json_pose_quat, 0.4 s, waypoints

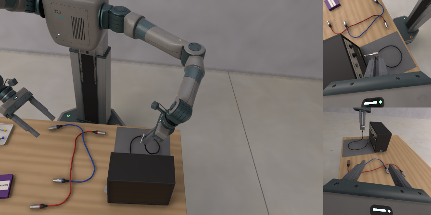R 655 88 220, 17 81 -56, 98 -20 0, 90. L 581 506 177, -5 -45 -89, -100 9 1, 10. Camera 1343 579 1159, -71 -3 -71, -17 98 13
{"right": {"position": [0.655, 0.088, 0.220], "rotation": [0.295, -0.684, -0.559, -0.363], "gripper": 0.090}, "left": {"position": [0.581, 0.506, 0.177], "rotation": [0.173, 0.657, -0.718, 0.153], "gripper": 0.010}}

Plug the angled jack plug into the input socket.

{"left": {"position": [0.592, 0.577, 0.151], "rotation": [0.156, 0.717, -0.660, 0.161], "gripper": 0.000}}
